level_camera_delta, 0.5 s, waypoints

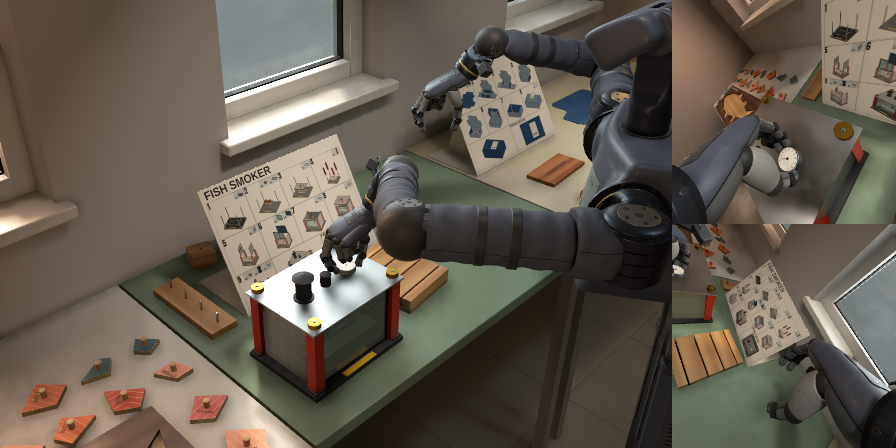R 229 729 1611, 0 100 0, -100 0 9, 56, tips 14 11 124, 24 82 126, 6 82 125, -10 40 66, -22 39 59. L 9 872 1258, 0 100 1, 95 0 30, 35, tips 15 -21 124, 24 -71 125, 6 -70 126, -10 -43 56, -22 -42 51. Base. Camera 1062, -1 53 85, 100 1 0

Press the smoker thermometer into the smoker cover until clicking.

R501500500500500500499t500500500i500500500r500500499l500500500 L501498500500500500515t500507500i500492500m500491500r500502506l500502505 B500500500
